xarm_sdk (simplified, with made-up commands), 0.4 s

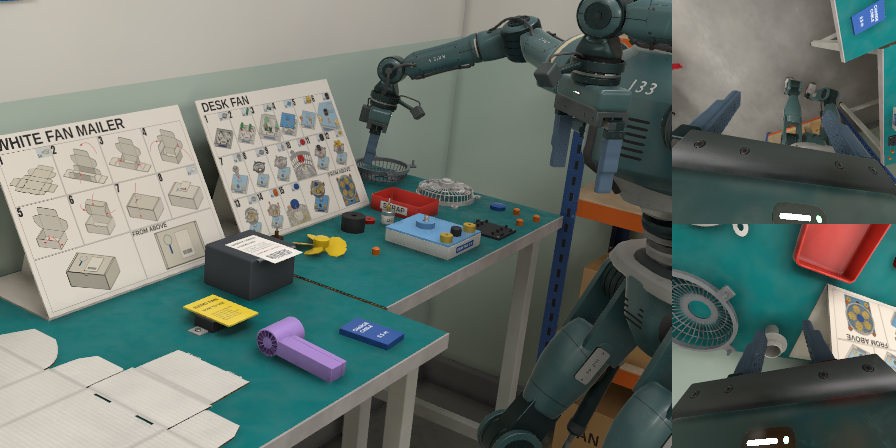R 293 -704 93, 17 -3 -98, 38 92 4, 49. L 328 256 345, 0 0 -100, 0 -100 0, 110. Base. Camera 1019 1368 679, -29 -90 -33, -96 28 8
right.set_servo_cartesian([293.5, -704.3, 92.7, 177.6, 9.7, 157.3])
right.set_gripper_position(375)
left.set_servo_cartesian([328.5, 256.2, 344.7, 179.9, 0.0, 0.0])
left.set_gripper_position(850)
base.move(0.0, 0.0, 0.0)

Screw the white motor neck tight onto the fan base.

right.set_servo_cartesian([320.2, -752.5, 94.1, 180.0, 13.8, 171.1])
left.set_servo_cartesian([328.8, 256.0, 344.6, 180.0, 0.0, 0.0])
